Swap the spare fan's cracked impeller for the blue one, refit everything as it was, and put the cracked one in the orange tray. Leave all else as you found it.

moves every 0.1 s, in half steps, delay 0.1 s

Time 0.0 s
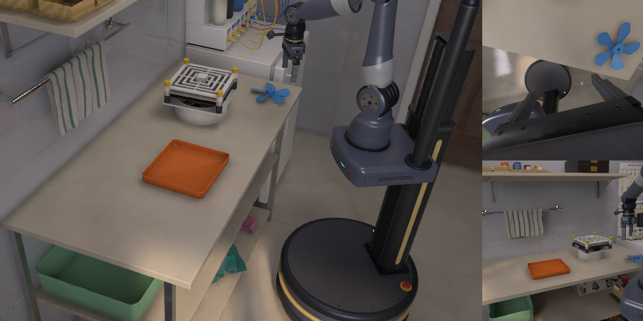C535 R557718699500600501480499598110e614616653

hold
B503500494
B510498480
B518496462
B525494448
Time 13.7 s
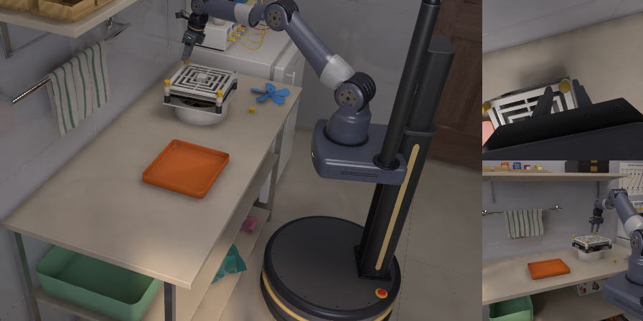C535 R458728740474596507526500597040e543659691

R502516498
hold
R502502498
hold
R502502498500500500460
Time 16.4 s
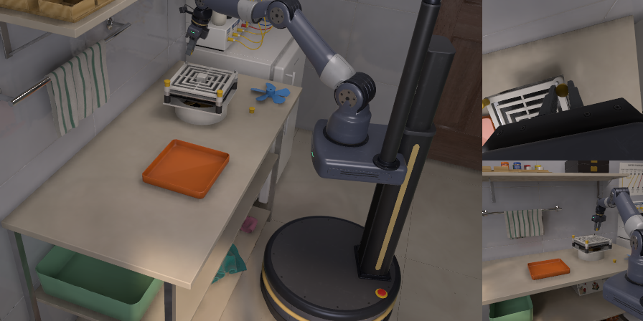C535 R462722746473596507526500597022e545657692

R551546566
R540572548
R532590535
R521598521
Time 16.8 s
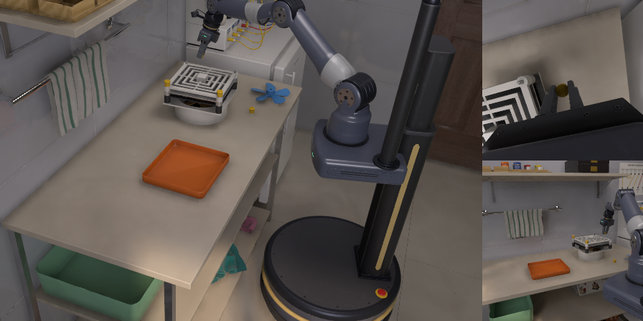C535 R473737759473596507526500597022e549661701

R513598513
R508596506500502500500
R506592502
R504574498
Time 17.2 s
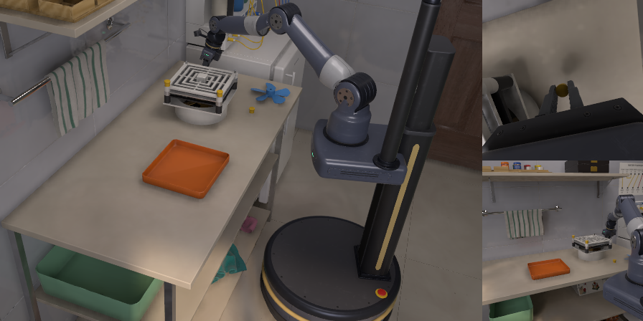C535 R474758761474596507526501597022e547669705

R502554498
R502538498
R502530498
R502514500
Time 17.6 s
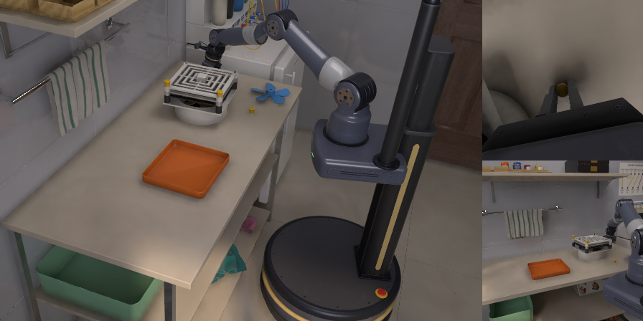C535 R474767761473596507526501597022e545674706

hold
hold
R500504500500500500518
hold
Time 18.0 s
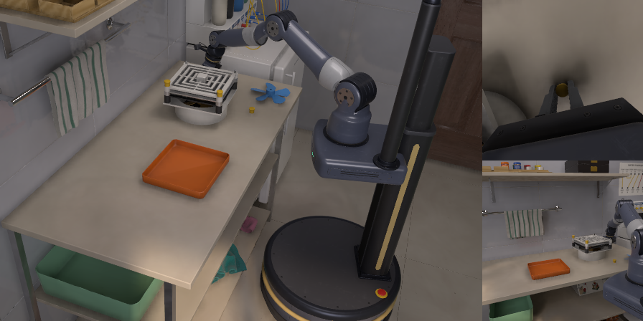C535 R474768761473596507526500596022e545675706

R502504500
hold
hold
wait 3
R502474502
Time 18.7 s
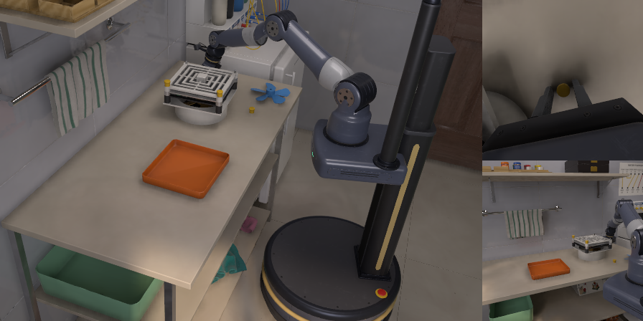C535 R474768761473596507526500597039e545674706

R502440502
R500408500
R502398498
R498394492
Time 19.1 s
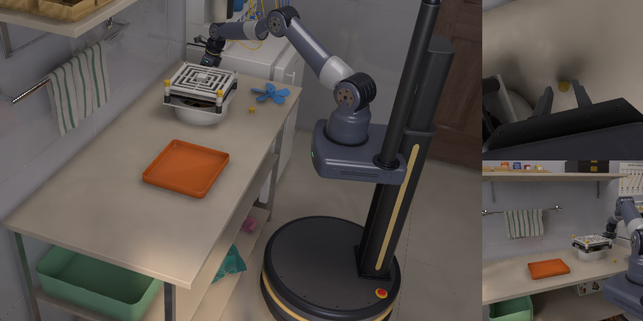C535 R474757762473596507526500596040e547669705

R495392486500500498500
R491396476
R488402465500498496500
R479418447498498494500
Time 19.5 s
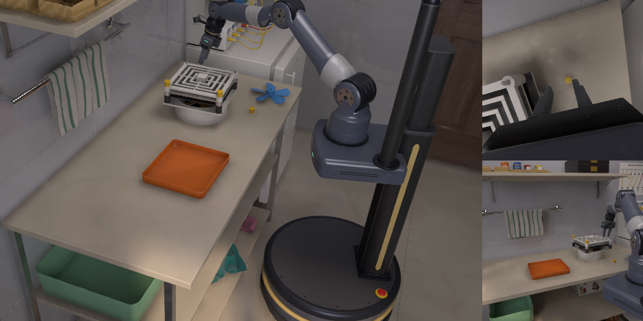C535 R473732758474596507526500596040e550658698

R473436429498500494500
R466460416498500494500
R464476408
R461486402498500496500
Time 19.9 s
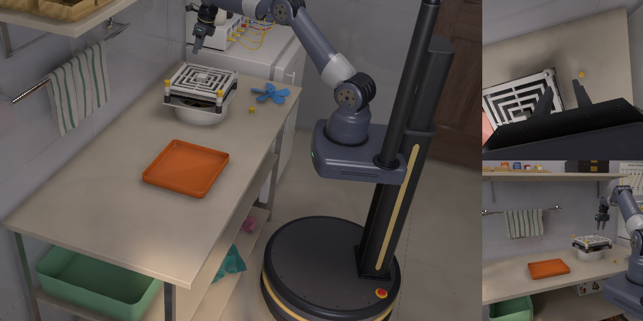C535 R467721745478597506526500597040e548654692

R461486404500500494500
R461488402500500494500
R461488404498500496500
R463486406498500496500
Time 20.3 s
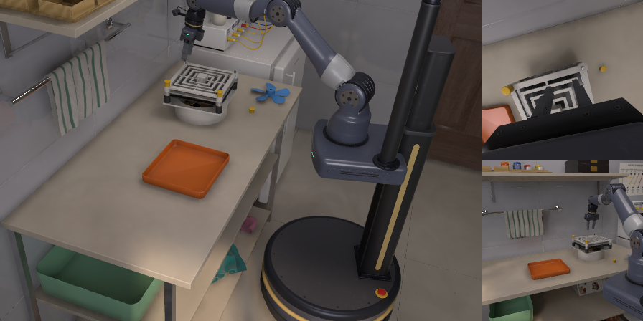C535 R458718723482598506526499596040e543652682

R463488404498500496500
R461488402498500496500
R463492406498500496500
R472504427
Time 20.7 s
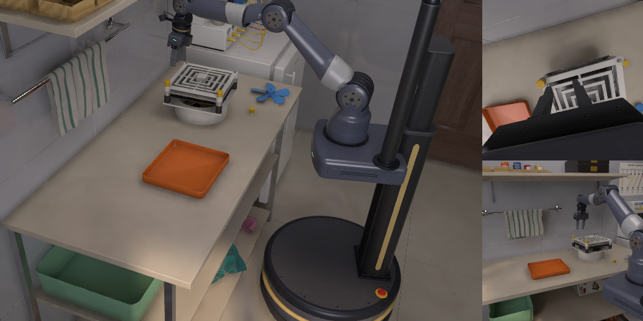C535 R449716703485599504526500596040e538654673

R482520449500498498500
R491528474
R498528492
R502524500
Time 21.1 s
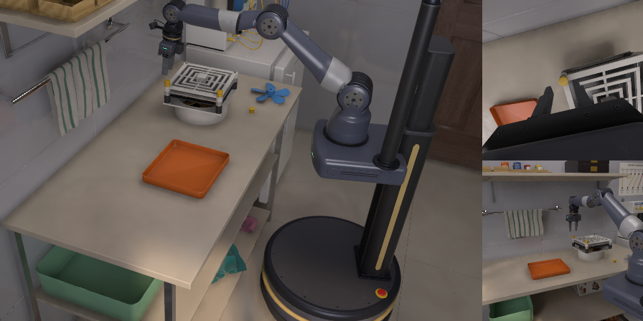C535 R445720691487599504526499597040e534657667

R502516500
R502510500
R502504500
hold
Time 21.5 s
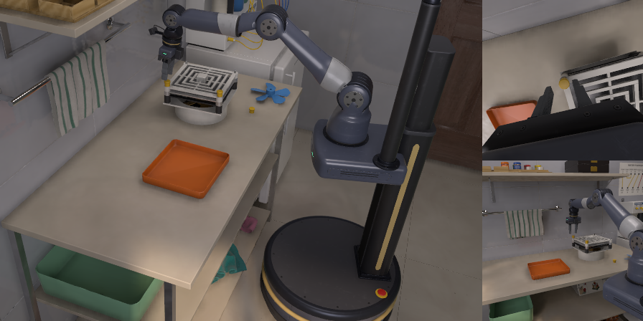C535 R444723691486599504526500597040e534658667

hold
R502516502
R502534502
R500538502
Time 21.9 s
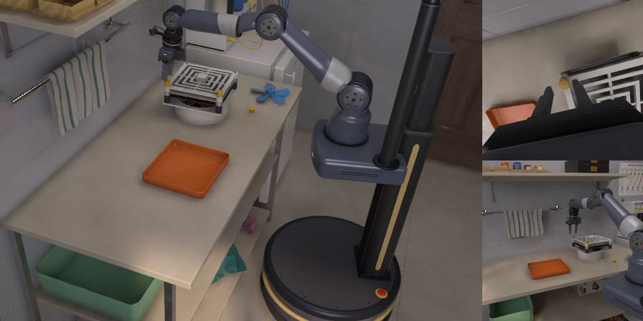C535 R444725691486599504526500597040e534658668

R500528500
R502524500500502500500
R502520500
R502512500
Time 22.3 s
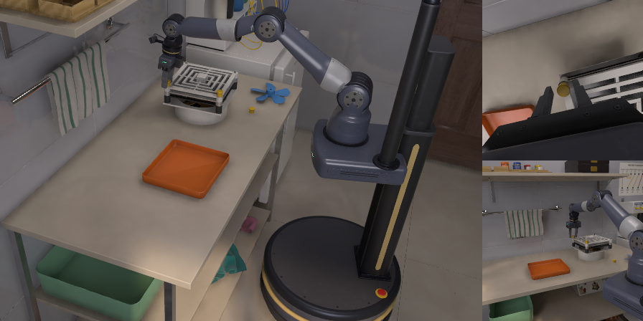C535 R444732691487599504526500596040e532660668

hold
hold
R502510500498500500460
hold
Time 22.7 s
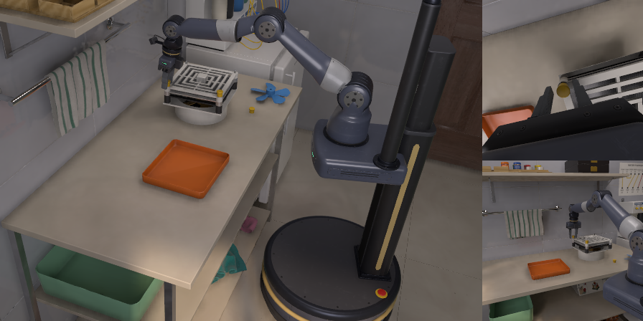C535 R444732691487599505526499596040e532660668

hold
hold
hold
hold
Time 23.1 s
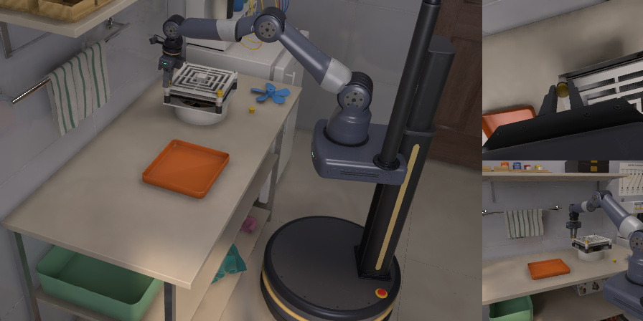C535 R444732692486599505526499596022e532660668

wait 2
R500508498492500500500
R500506498486500503500
R500506498482500505500
R500504498482500505500
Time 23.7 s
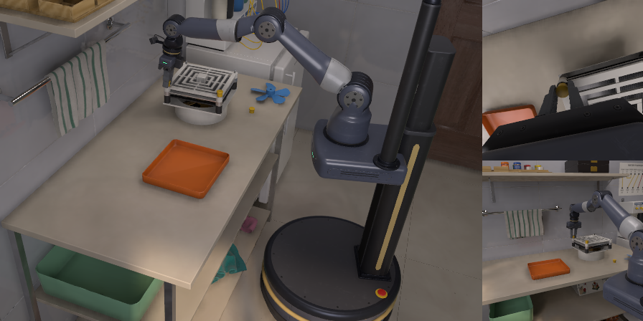C535 R444732691485599500526504596022e533660670

R502498498500500500500
R502494498518500495500
R500492498516500495500
R500492498
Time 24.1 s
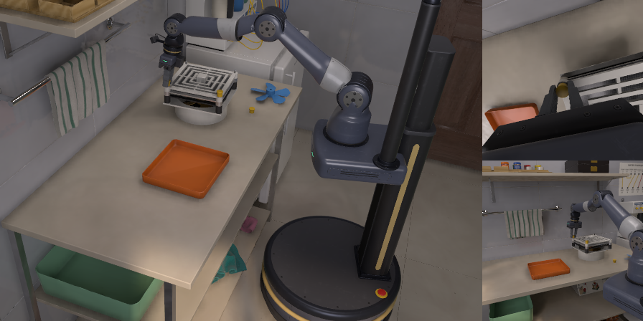C535 R444732691486599501526503596022e533660669

hold
hold
R502468492
R501442482
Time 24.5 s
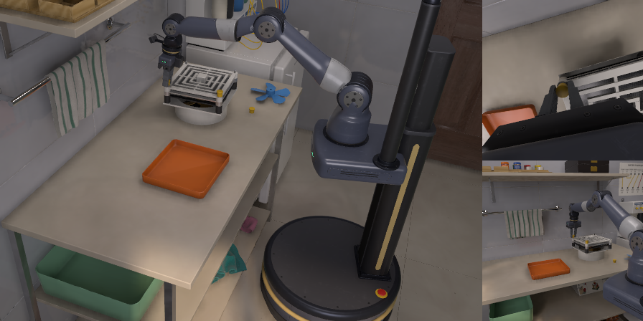C535 R444731691487599504526500596022e532660668

R503446448500500504500
R506480422502500504500
R506516412502500506500
R504548424500500506500
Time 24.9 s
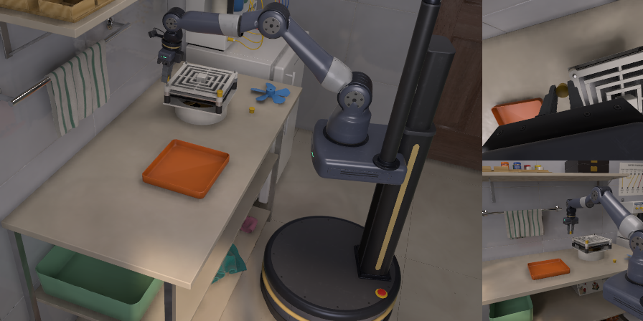C535 R445723681485599504526500596022e535653662

R505574444500500506500
R504588462502500506500
R505594476
R505598484
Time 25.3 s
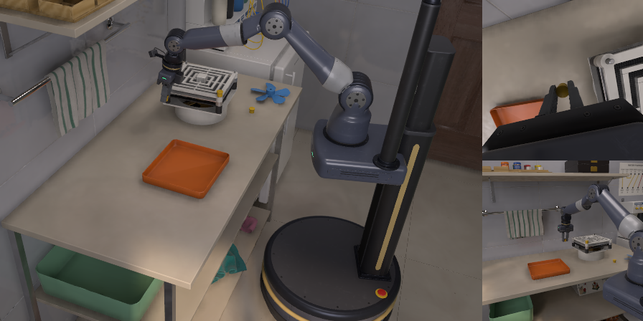C535 R445738668481598506526500596022e535652656

R504596494
R504590498
R502570500
R502554500
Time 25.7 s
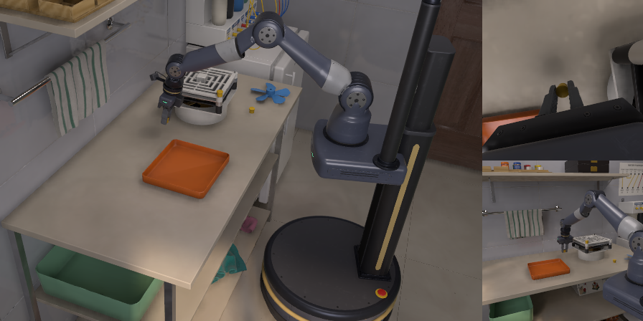C535 R445758666481598506526500596022e530660656

R502540500
R502528502
R502514502
hold
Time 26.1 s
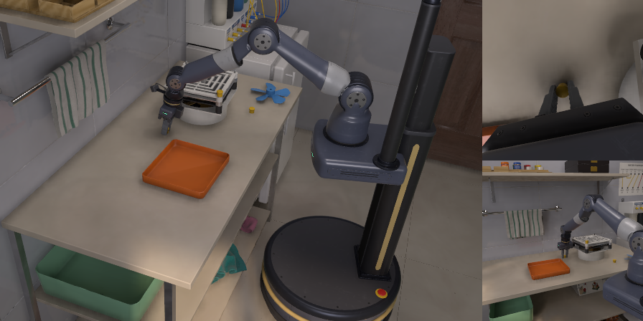C535 R445768666480598506526500597022e527665656

hold
R502504500500500500518
hold
hold
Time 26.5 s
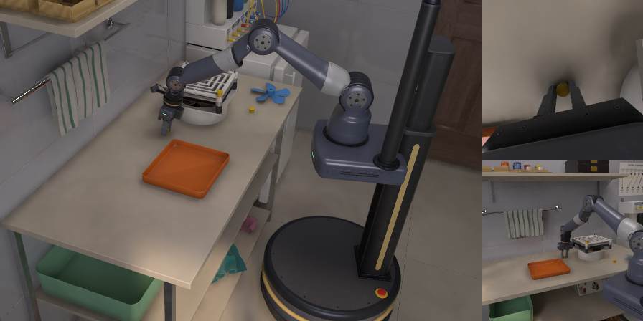C535 R445768665480598506526500597031e527665656

hold
hold
hold
hold
R502472506
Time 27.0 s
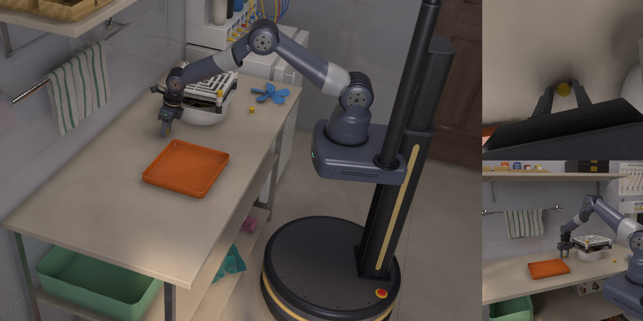C535 R445768665480598506526500597039e527665655

R502438506
R502406502
R508394502
R518390505498500498500
